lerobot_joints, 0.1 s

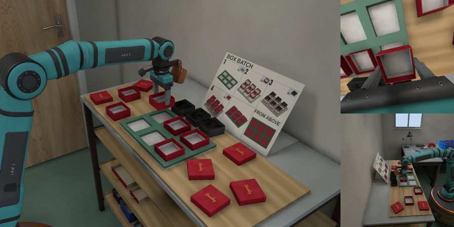R joints -22 15 85 0 81 9, 751 280 114, 0 1 -100, -23 97 1, 81. Camera 348 -932 780, 30 81 -50, 94 -34 0
{"j1.pos": -22.0, "j2.pos": 14.6, "j3.pos": 84.6, "j4.pos": 0.3, "j5.pos": 80.6, "j6.pos": 8.6, "grip.pos": 74}

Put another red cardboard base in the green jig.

{"j1.pos": -21.3, "j2.pos": 13.8, "j3.pos": 86.8, "j4.pos": 0.1, "j5.pos": 79.3, "j6.pos": 7.7, "grip.pos": 72}
